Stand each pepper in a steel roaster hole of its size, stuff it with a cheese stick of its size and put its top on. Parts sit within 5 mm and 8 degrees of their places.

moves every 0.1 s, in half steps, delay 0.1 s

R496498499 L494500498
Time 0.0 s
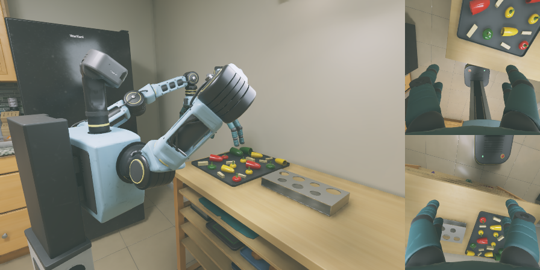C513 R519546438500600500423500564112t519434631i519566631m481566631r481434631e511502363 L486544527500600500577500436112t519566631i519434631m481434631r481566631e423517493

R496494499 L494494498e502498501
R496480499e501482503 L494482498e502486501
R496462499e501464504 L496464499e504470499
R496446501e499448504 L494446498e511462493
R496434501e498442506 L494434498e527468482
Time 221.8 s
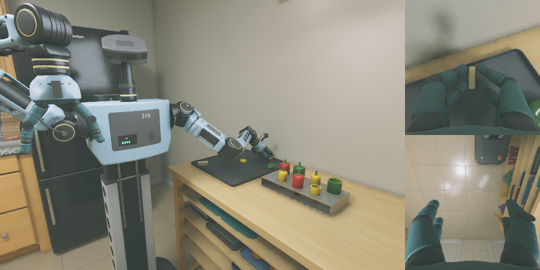C513 R425525361500600500580500560112t519434631i519566631m481566631r481434631e354482386 L602607562567572517525500403014t518515631i519484631m481484631r481517631e531571485

hold
Lt500497499i500505498m500504498r500495498
Lt500499500i500501500m500501500r500495499
Lm500501500r500494499
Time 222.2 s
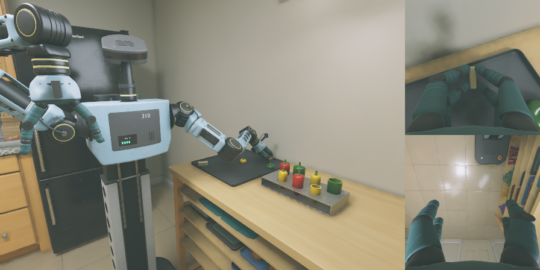C513 R425525361500600500580500560112t519434631i519566631m481566631r481434631e354482386 L602607562567572517525500403005t518510631i519489631m481488631r481515631e531571485

Lt500501500r500494499
Lr500493499
hold
L499502504m500502499r500493498
L499492504m500503499r500493498
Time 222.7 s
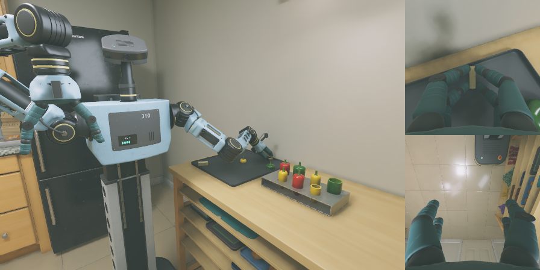C513 R425525361500600500580500560112t519434631i519566631m481566631r481434631e354482386 L602607562567572517525500403006t518511631i519489631m481487632r481514632e531571485

L499480502r500493498
L501462492498498499500m500504499r500493498
L502448477
L503438448490494499500m500505498
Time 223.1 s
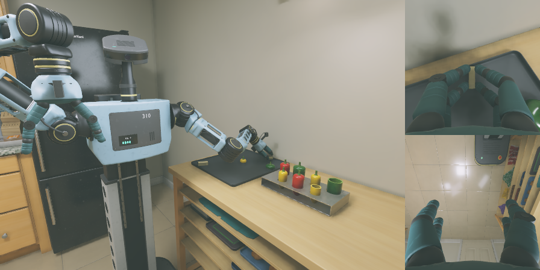C513 R426525361500600500580500560112t519434631i519566631m481566631r481434631e354482386 L602605562567572517525500403006t518511631i519489631m481486632r481512632e531571485

L505436424483488500500m500506498
L509442400468478502500m500507498
L511448389456470504500
L510454387447464505500m500508497
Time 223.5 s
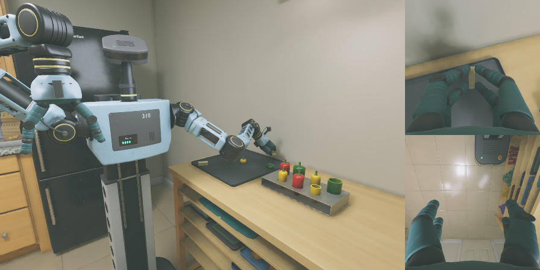C513 R426525361500600500580500560112t519434631i519566631m481566631r481434631e354482386 L603595551566574515531492405006t518511631i519489631m481486632r481511632e532566476

L510458387443460506500r500494497
L509462389440458507500m500508497
L510462387442458509500m500508497
L508464386443456512500m500509497
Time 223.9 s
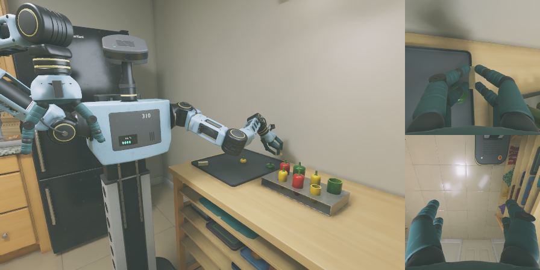C513 R426525361500600500580500560112t519434631i519566631m481566631r481434631e354482386 L605588531561579505552465422006t518511631i519489631m481487632r481512631e532555464

L508464386444456515500r500493497
L506466386444456516500
L506466386445456517500m500509496
L505466383447454520500
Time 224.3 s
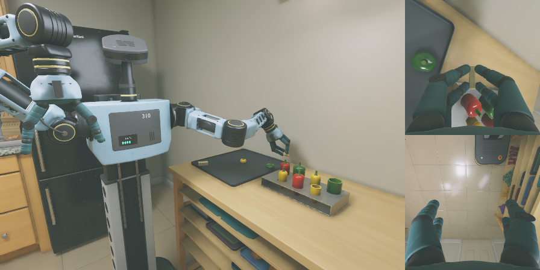C513 R426525361500600500580500560112t519434631i519566631m481566631r481434631e354482386 L607582511555583493572448453006t518511631i519489631m481487632r481512631e530543455

L505466381449454520500r500492497
L505466381448454522500m500509496
L503466380449452525500r500491497
L504466379450452527500
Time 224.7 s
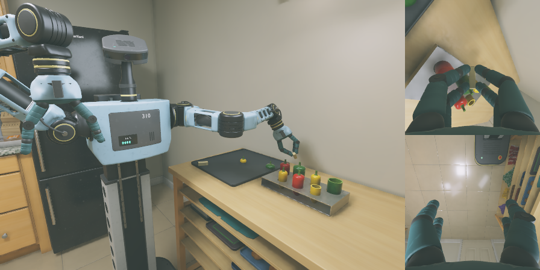C513 R426525361500600500580500560112t519434631i519566631m481566631r481434631e354482386 L608576490549585481585449492006t518511631i519489631m481488631r481513631e526533448

L504466379452452528500
L505466377452454530500m500509497
L503470376453454530500r500490496
L503482380458458530500m500510497
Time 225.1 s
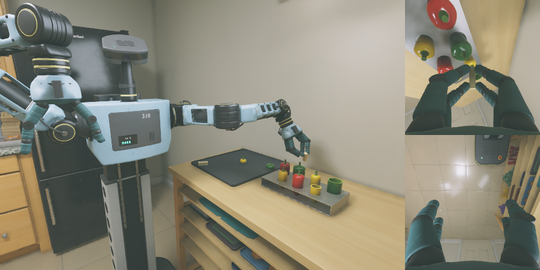C513 R426525361500600500580500560112t519434631i519566631m481566631r481434631e354482386 L609571469542585470589466529006t518511631i519489631m481488631r481513632e521524444

L502500391463462527500
L502526410471470522500m500510496r500489496
L501548429477478517500
L502568456485484512500
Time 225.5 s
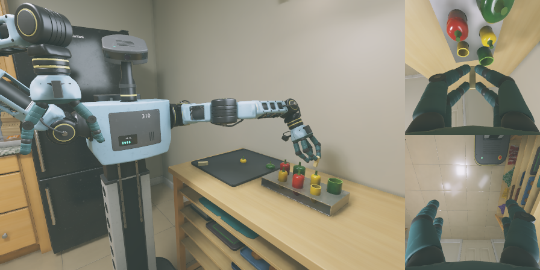C513 R425525361500600500580500560112t519434631i519566631m481566631r481434631e354482386 L609570449536584460583490555006t518511631i519489631m481488632r481513631e519521442

L500576475489490509500m500510496
L499568491
L498550499r500488496
L497526503
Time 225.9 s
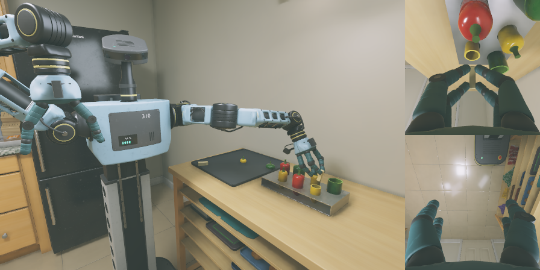C513 R426525361500600500580500560112t519434631i519566631m481566631r481434631e354482386 L610582442534583456579500561006t518511631i519489631m481488631r481513631e519526442

L497510501500498500500m500511495r500488495
hold
Lr500488495
Lr500488495
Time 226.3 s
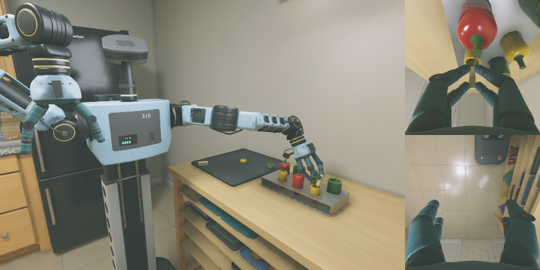C513 R425525361500600500580500560112t519434631i519566631m481566631r481434631e354482386 L610586442534583456579500562006t518511631i519489631m481488631r481512632e519527442

hold
Lr500487495
L499498504m500512495
Lr500487494
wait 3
L500502500504502501500m500513495
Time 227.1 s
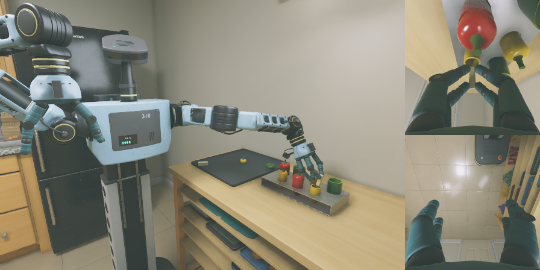C513 R426525361500600500580500560112t519434631i519566631m481566631r481434631e354482386 L610585443534583456579500562006t518511631i519489631m481488631r481512631e519527442

L502504501508502503500
L503506499513502506500r500487494
L503508499514500507500
L500514500513500506500
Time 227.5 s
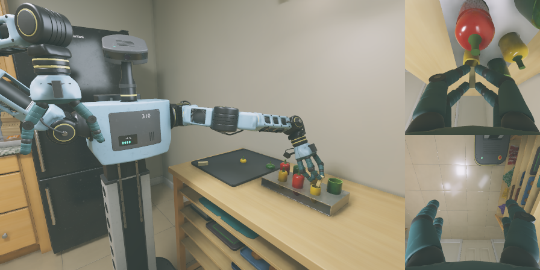C513 R426525361500600500580500560112t519434631i519566631m481566631r481434631e354482386 L610586442532586460579499561006t518511631i519489631m481488631r481512631e520528443

L496522505m500514494
L493526508
L492528510
L493524508
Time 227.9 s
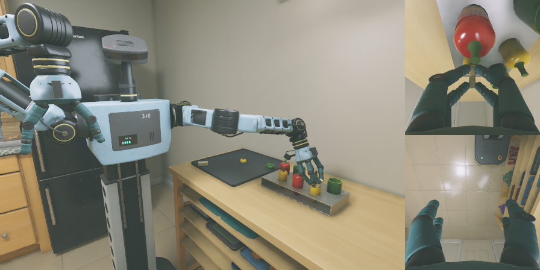C513 R426525361500600500580500560112t519434631i519566631m481566631r481434631e354482386 L610590443530588464579498561006t518511631i519489631m481488631r481512631e520530443

L494520506t500506500i500494500m500508495r500493495
Lt500508500i500492500m500505495r500496495
Lm500503495r500497496
Lt500504500m500502496r500498497
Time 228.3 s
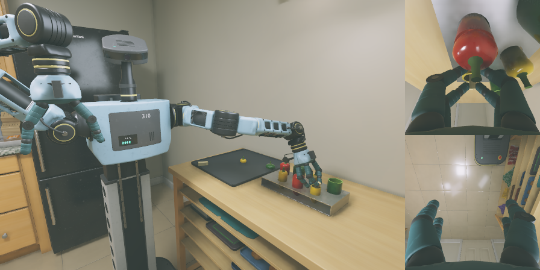C513 R426525361500600500580500560112t519434631i519566631m481566631r481434631e354482386 L609594444530588464579498561017t518517631i519484631m481488630r481513629e520531443

Lm500501498r500499498
Lm500500499r500500499
Lm500499501r500501500
Lm500498501r500502501
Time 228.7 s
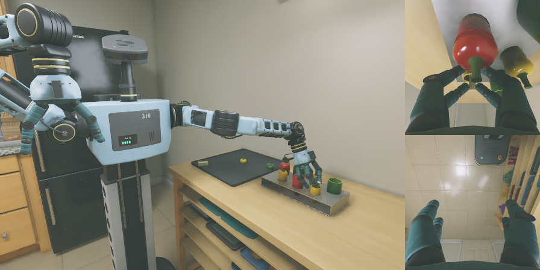C513 R426525361500600500580500560112t519434631i519566631m481566631r481434631e354482386 L609594444530588464579498561022t518519631i519481631m481486628r481514628e520532443

Lm500497502r500503502
Lm500496502r500504502
Lm500496502r500504502
hold
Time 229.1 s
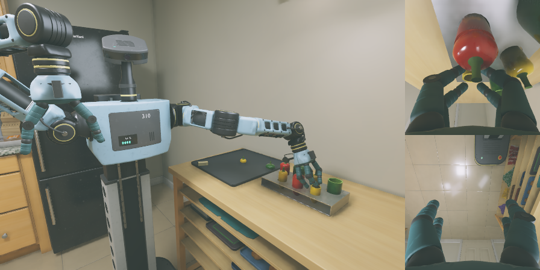C513 R426525361500600500580500560112t519434631i519566631m481566631r481434631e354482386 L609594444530588464579498561022t518519631i519481631m481483630r481517630e520532443

Lm500498501r500502501
hold
hold
hold
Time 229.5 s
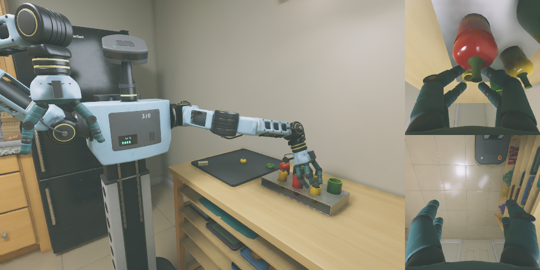C513 R426525361500600500580500560112t519434631i519566631m481566631r481434631e354482386 L609594444530588464579498561022t518519631i519481631m481481631r481519631e520532443

hold
hold
hold
hold
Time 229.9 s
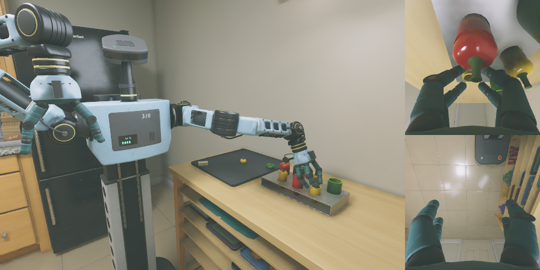C513 R426525361500600500580500560112t519434631i519566631m481566631r481434631e354482386 L609594444530588464579498561022t518519631i519481631m481481631r481519631e520532443

hold
hold
L499488502
L497474501t500504500i500496500m500496500r500504500
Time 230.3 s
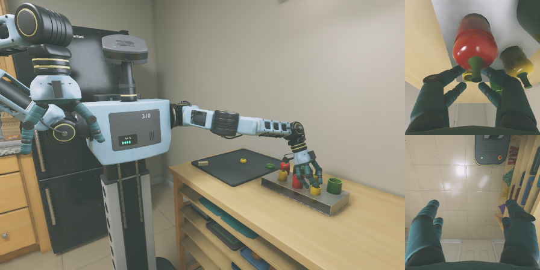C513 R426525361500600500580500560112t519434631i519566631m481566631r481434631e354482386 L609594444530588464579498561022t518519631i519481631m481481631r481519631e520532443

L494450504
L488434511499500502500m500496500
L474428525500498506500r500502500
L458434543500494513500
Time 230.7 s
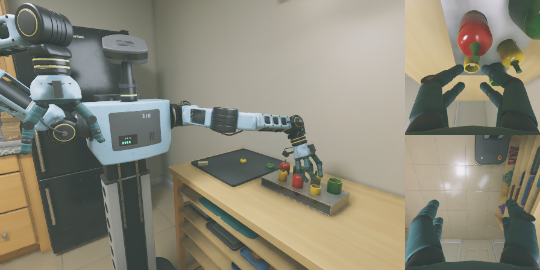C513 R426525361500600500580500560112t519434631i519566631m481566631r481434631e354482386 L608585445530588464579498561030t518523631i519477631m481477631r481523631e519528442

L436452562499490521500
L420472578498486529500
L408492589500482538500
L404504594501480545500
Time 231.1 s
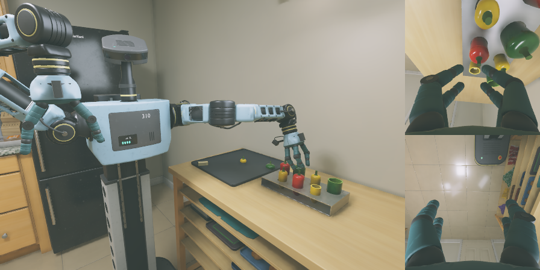C513 R425525361500600500580500560112t519434631i519566631m481566631r481434631e354482386 L597578455522591465575508566030t518523631i519477631m481477631r481523631e517522441

L403510596502476549500
L403514596506476551500
L403514596508474551500e526496522
L403516596509474552500e529486527
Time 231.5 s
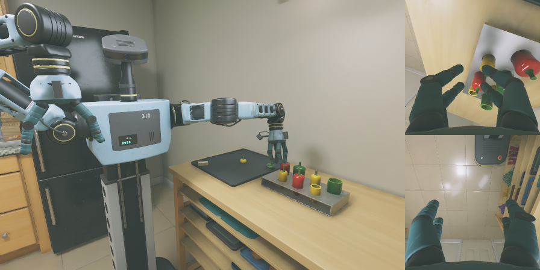C513 R426525361500600500580500560112t519434631i519566631m481566631r481434631e354482386 L581580471501595468560525576030t518523631i519477631m481477631r481523631e519520443

L403514596509474552500e531470534
L403514598512476551500e533468539
L401514597514476551500e534470543
L401516597516476552500e536490542
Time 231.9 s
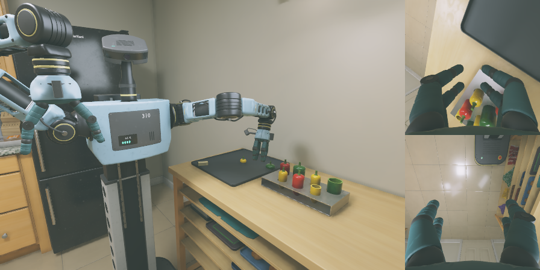C513 R426525361500600500580500560112t519434631i519566631m481566631r481434631e354482386 L564582487478593471539535585030t518523631i519477631m481477631r481523631e524516448

L403516596518476551500e537508540
L405516596520476551500e538512543
L405516596523476550500e539522545
L405518598525478551500e539536545
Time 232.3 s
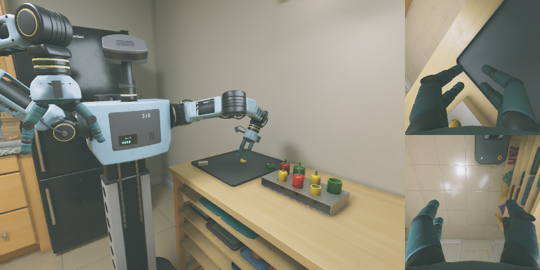C513 R426525361500600500580500560112t519434631i519566631m481566631r481434631e354482386 L547585503455586475515534593030t518523631i519477631m481477631r481523631e530516455

L403518598527480550500e538558543
L402518599527480550500
L405520598530482548500
L405522598529484546500
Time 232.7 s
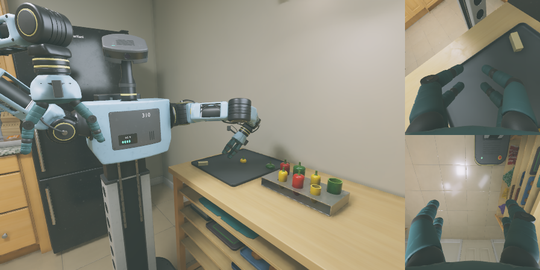C513 R426525361500600500580500560112t519434631i519566631m481566631r481434631e354482386 L530587520435573480494522597030t518523631i519477631m481477631r481523631e537523463

L405522598526486541500
L405520596522490533500
L415518587517494523500
L425514576512498515500
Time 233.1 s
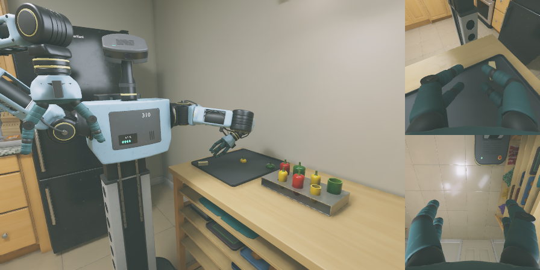C513 R426525361500600500580500560112t519434631i519566631m481566631r481434631e354482385 L514591536421559483483505598030t518523631i519477631m481477631r481523631e541535473

L444512557
L458508541503500503500
L477504524
hold
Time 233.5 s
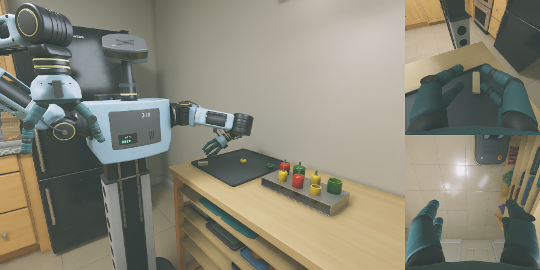C513 R426525361500600500580500560112t519434631i519566631m481566631r481434631e354481385 L505593545419556484482501598030t518523631i519477631m481477631r481523631e543541480

hold
L497500501
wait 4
L497500501
hold
hold
L497510501
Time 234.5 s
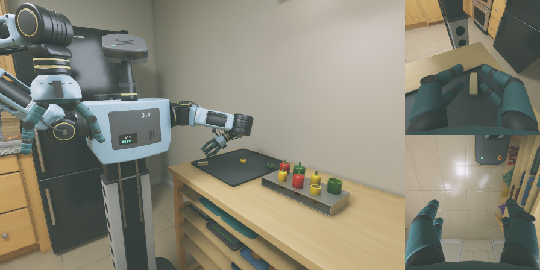C513 R426525361500600500580500560112t519434631i519566631m481566631r481434631e354481385 L505593546419556485482501598030t518523631i519477631m481477631r481523631e543541481

L497520501
L499538502
L501548504502500501500
L501552504
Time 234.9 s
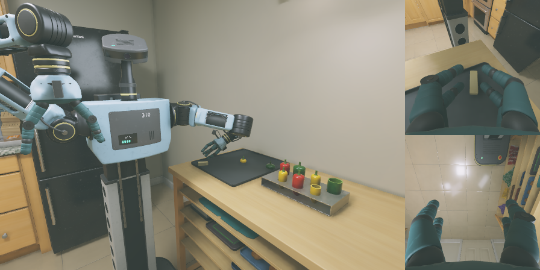C513 R426525361500600500580500560112t519434631i519566631m481566631r481434631e354481385 L505597546418556485482501598030t518523631i519477631m481477631r481523631e543542482

L499546504
L497536501
L497524501
L497514501
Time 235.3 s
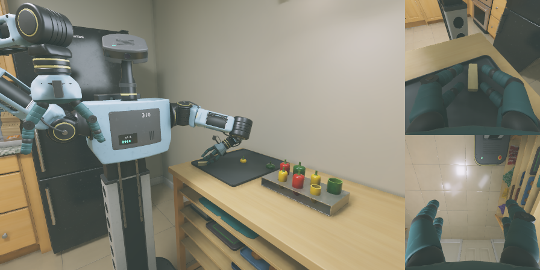C513 R426525361500600500580500560112t519434631i519566631m481566631r481434631e354481385 L505605546418555485482500598030t518523631i519477631m481477631r481523631e543545484

hold
hold
Lt500495500i500506500m500505500r500495500
hold
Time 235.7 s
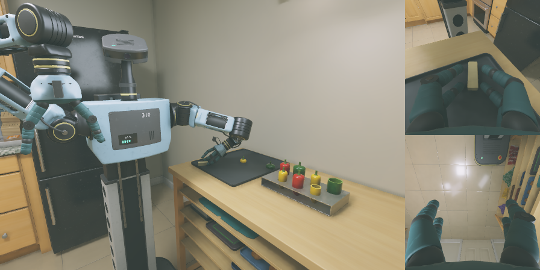C513 R426525361500600500580500560112t519434631i519566631m481566631r481434631e354481385 L505606547418556485482500598030t518523631i519477631m481477631r481523631e543546485

Lm500505500r500495500
Lt500495500i500505500m500505500r500495500
Lt500498500i500504499m500503499r500497499
Lt500496499i500507498m500507498r500493498
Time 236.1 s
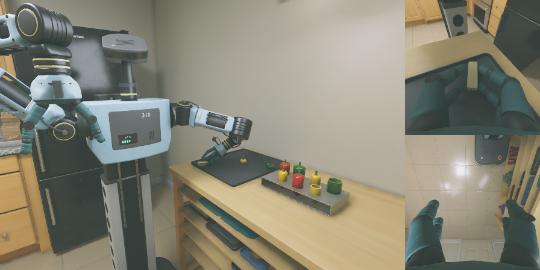C513 R426525361500600500580500560112t519434631i519566631m481566631r481434631e354481385 L505606547418556485482500598017t518517631i519483631m481482631r481518631e543546485

hold
Lt500496499i500506498m500507498r500493498
hold
hold
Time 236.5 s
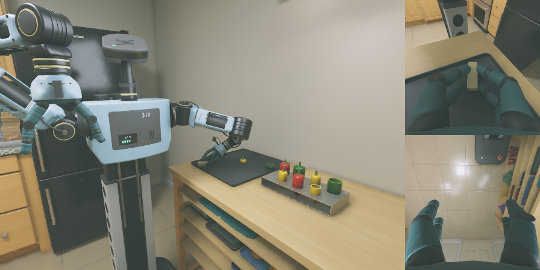C513 R426525361500600500580500560112t519434631i519566631m481566631r481434631e354481385 L505606547418556485482500598007t518513630i519490629m481484631r481516631e543546485

hold
L498488499t500503501i500494502m500502500r500499500
L500474500r500498500
L503450497499500497500
L510432491m500503500r500497500
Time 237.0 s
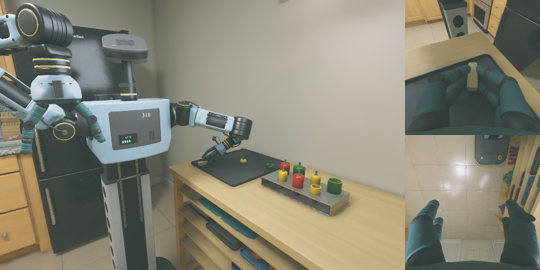C513 R426525361500600500580500560112t519434631i519566631m481566631r481434631e354481385 L505605546418556485482500598010t518514630i519488630m481483631r481517631e543545484

L527420476498502495500
L548418459494502492500m500504500r500496500
L569428441491504484500
L584442428489506477500m500505499
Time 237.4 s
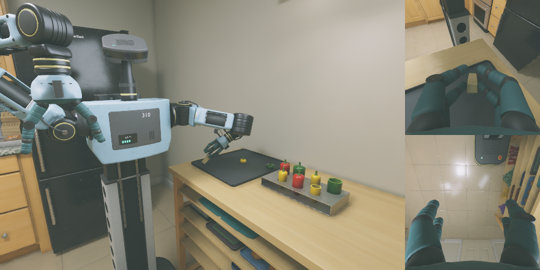C513 R426525361500600500580500560112t519434631i519566631m481566631r481434631e354481385 L509592543420558485483501599014t518515631i519485631m481483632r481517632e542539479

L594458418485508471500r500495499
L597468415484510467500r500495498
L600474414483512464500m500505498
L600476414483512462500r500494498e472424459
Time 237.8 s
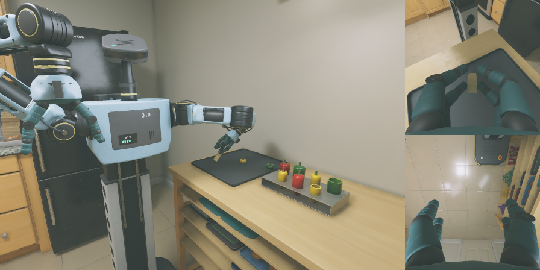C513 R426525361500600500580500560112t519434631i519566631m481566631r481434631e354481385 L525584530429569485489510599014t518515631i519485631m481483632r481517632e540529468

L602476415484514461500m500506498r500494498e469416466
L602476413484514461500
L602474415485514459500
L602476413487514459500m500506497r500493497
